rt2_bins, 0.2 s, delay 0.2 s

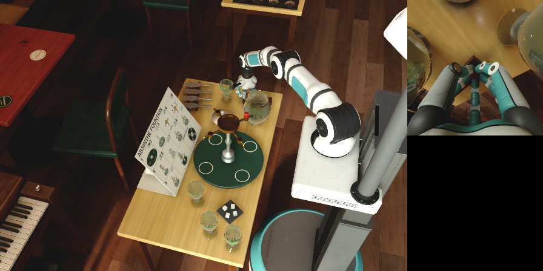R 473 -549 43, 0 0 -100, -5 -100 0, 13, tips 0 -14 147, 14 -4 146, 9 12 147, -9 12 146, -14 -5 146. Base. Camera 204 952 1609, 21 -59 -78, -96 -27 -5

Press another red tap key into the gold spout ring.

0 128 128 129 128 128 128 255 128 128 128 128 128 128 128 128 128 128 128 128 128 128 128 128 128 128
